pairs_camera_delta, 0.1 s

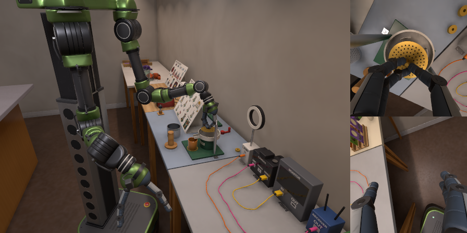R -93 294 652, 25 97 -4, -97 24 -7, 126, tips 0 -75 146, 12 74 147, -12 74 147. L 198 56 1265, 0 91 43, 72 29 -63, 0, tips 0 7 144, 12 -14 147, -12 -2 144. Base. Camera 745, 0 -90 -43

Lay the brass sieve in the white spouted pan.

R: position x=+0 y=+0 z=+0 | L: position x=+2 y=+7 z=+1 rotation rx=+3.5 ry=-0.4 rz=+0.8 thumb thumb_x=+0 thumb_y=-9 thumb_z=-4 index index_x=+0 index_y=+15 index_z=-6 middle middle_x=+0 middle_y=+3 middle_z=-1 | base forward=+0 left=+0 turn_left=+0.0
